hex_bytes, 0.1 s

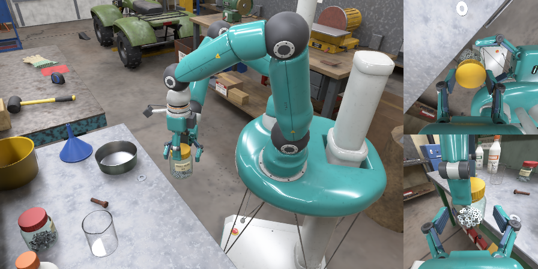R -66 582 720, -13 21 -97, -99 1 14, 90. L -64 534 700, 0 100 -1, 27 1 96, 59. Camera 657, 0 56 83, 100 0 0

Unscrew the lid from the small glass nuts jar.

7F67F581A8008008001018038197FF8008008007A0
